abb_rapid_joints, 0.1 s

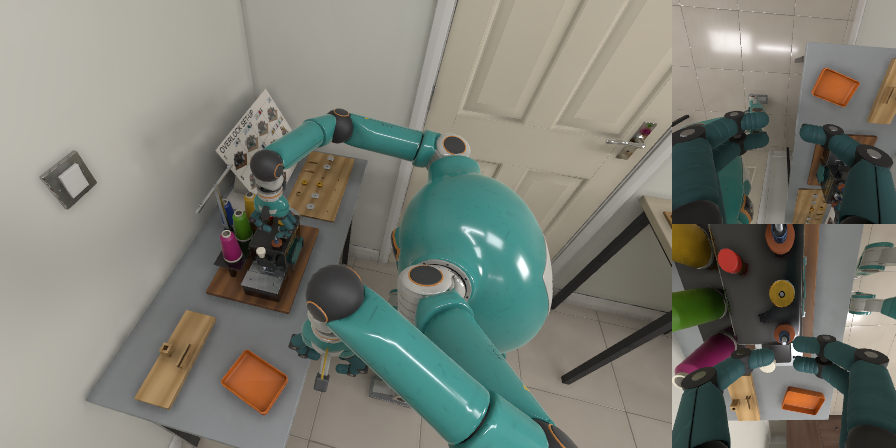R joints 125 26 -69 77 96 -99 -105, 493 90 198, 1 0 -100, -100 -8 -2, 18, tips 0 -18 130, 12 17 131, -12 16 131. L joints 104 145 -47 130 -47 103 27, 233 412 313, 1 0 -100, 100 8 1, 30, tips 0 24 129, 12 -23 131, -12 -23 131. Torso joints 369. Base. Camera 179 618 918, 17 -64 -75, -95 -30 4
T_ROB_R: MoveAbsJ [125.3,25.6,-68.6,76.9,95.7,-98.5,-104.9], vmax, fine, tool0;
T_ROB_R: g_MoveTo 17.8;
T_ROB_R: Set_thumb [0.0,-18.4,129.5];
T_ROB_R: Set_index [11.5,16.5,130.9];
T_ROB_R: Set_middle [-11.5,16.5,131.0];
T_ROB_L: MoveAbsJ [103.7,144.8,-47.4,130.1,-47.3,102.6,26.7], vmax, fine, tool0;
T_ROB_L: g_MoveTo 29.8;
T_ROB_L: Set_thumb [0.0,24.3,129.5];
T_ROB_L: Set_index [11.5,-22.6,130.8];
T_ROB_L: Set_middle [-11.5,-22.6,130.8];
Set_torso [369.0];
Set_base [0.0,0.0,0.0];

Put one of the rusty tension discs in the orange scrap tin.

T_ROB_R: MoveAbsJ [123.5,25.4,-69.4,77.5,94.2,-97.1,-104.4], vmax, fine, tool0;
T_ROB_R: g_MoveTo 18.0;
T_ROB_R: Set_thumb [0.0,-18.5,129.6];
T_ROB_R: Set_index [11.5,16.7,131.1];
T_ROB_R: Set_middle [-11.5,16.7,131.2];
T_ROB_L: g_MoveTo 29.6;
T_ROB_L: Set_thumb [0.0,24.1,129.4];
T_ROB_L: Set_index [11.5,-22.5,130.9];
T_ROB_L: Set_middle [-11.5,-22.5,130.9];
